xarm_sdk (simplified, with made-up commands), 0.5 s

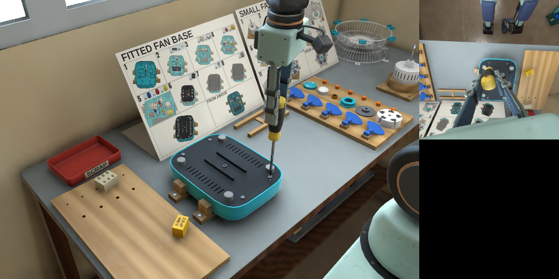R 375 -128 1027, 0 0 -100, -25 97 0, 31. Base. Camera -25 461 1469, 57 -57 -59, -71 -70 -1
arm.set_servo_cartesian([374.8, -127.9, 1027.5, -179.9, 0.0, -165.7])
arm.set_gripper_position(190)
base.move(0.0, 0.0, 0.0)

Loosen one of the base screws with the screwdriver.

arm.set_servo_cartesian([374.4, -128.9, 1020.4, -180.0, 0.0, -182.6])
arm.set_gripper_position(134)
base.move(0.0, 0.1, 0.0)
